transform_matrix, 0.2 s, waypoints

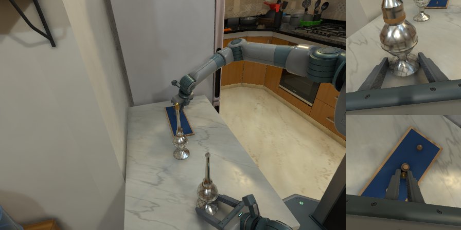R 504 -730 31, 13 -41 -90, -95 -32 0, 16. L 620 -128 17, 29 -84 -46, -95 -32 0, 78. Base. Camera 823 232 667, -24 -81 -54, -94 34 -9
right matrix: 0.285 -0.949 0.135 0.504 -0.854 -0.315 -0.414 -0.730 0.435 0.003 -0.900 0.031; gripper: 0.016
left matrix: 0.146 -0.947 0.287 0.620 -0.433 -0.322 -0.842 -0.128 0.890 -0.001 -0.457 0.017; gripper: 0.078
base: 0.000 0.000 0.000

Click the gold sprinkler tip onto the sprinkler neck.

right matrix: 0.289 -0.948 0.136 0.503 -0.853 -0.319 -0.413 -0.727 0.434 0.003 -0.901 0.050; gripper: 0.000
left matrix: 0.146 -0.947 0.288 0.620 -0.432 -0.323 -0.842 -0.129 0.890 -0.002 -0.456 0.017; gripper: 0.068
